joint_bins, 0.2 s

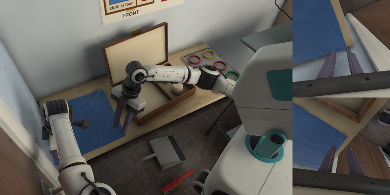R joints 89 -5 -66 59 -92 89 149, 513 141 884, 0 39 -92, -100 -6 -3, 33. L joints 120 37 -124 66 -77 82 -100, 607 369 883, 16 20 -97, -84 55 -3, 33. Torso joints 198. Base. Camera 129 434 1652, 41 -48 -77, -75 -67 2

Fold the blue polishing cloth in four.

125 128 127 129 127 126 128 66 126 129 128 129 127 125 129 65 128 128 128 128
